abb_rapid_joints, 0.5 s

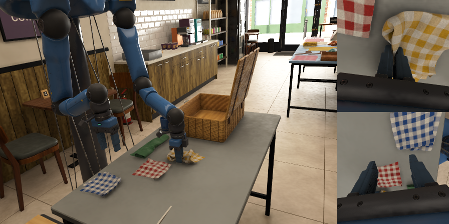R joints 12 -20 135 1 -110 -101, 310 -260 985, 9 0 -100, -100 0 -9, 61. L joints -28 16 66 -2 -83 34, 468 16 814, 0 5 -100, -8 100 5, 9. Torso joints 797. Base. Camera 997 -924 1451, -49 80 -34, 87 49 -7
T_ROB_R: MoveAbsJ [11.7,-19.9,134.8,1.1,-109.9,-101.1], vmax, fine, tool0;
T_ROB_R: g_MoveTo 60.9;
T_ROB_L: MoveAbsJ [-28.4,15.6,65.8,-2.3,-82.9,33.6], vmax, fine, tool0;
T_ROB_L: g_MoveTo 9.0;
Set_torso [796.7];
Set_base [0.0,0.0,0.0];

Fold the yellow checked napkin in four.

T_ROB_L: MoveAbsJ [-27.2,13.8,70.6,-0.6,-84.8,32.1], vmax, fine, tool0;
T_ROB_L: g_MoveTo 3.3;
Set_base [-0.1,-0.1,0.0];
